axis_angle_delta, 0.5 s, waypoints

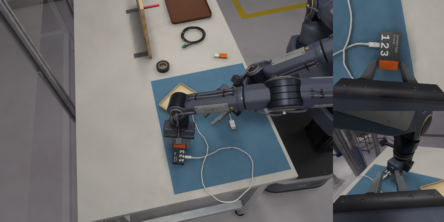R 572 152 945, 82 47 -33, 49 -87 0, 30. L 688 178 817, 4 17 -98, 97 -24 0, 55. Camera 721 622 1786, 0 -53 -85, -99 11 -7

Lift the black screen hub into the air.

right position: -0.1 0.0 0.0
left position: 0.0 0.1 0.0; gripper: 3.4
